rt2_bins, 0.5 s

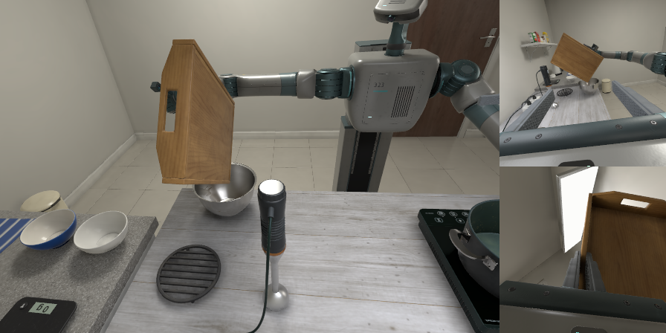R 486 -607 1338, 56 72 41, 62 -4 -78, 11. L 525 100 1252, -1 -100 -7, -100 1 1, 128. Camera 1170 -395 1535, -81 -15 -56, -13 99 -8

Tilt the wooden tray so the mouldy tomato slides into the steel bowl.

0 123 61 101 195 127 120 255 128 128 128 128 128 128 0
